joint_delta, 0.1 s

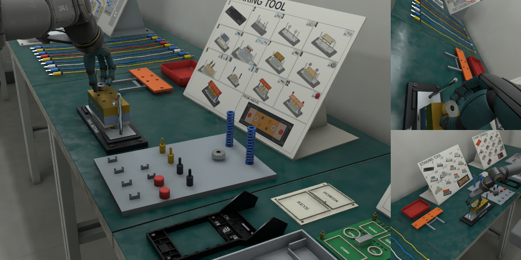R joints 69 85 85 129 -102 47 20, 435 101 89, 1 0 -100, 71 70 0, 30, tips 13 19 104, 17 60 105, 4 63 105. Torso joints 574. Base. Camera 176 -869 434, 42 81 -42, 89 -46 1

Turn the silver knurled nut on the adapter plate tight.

R500501499500498500501505t500497500i500503501m500499500 B500500500
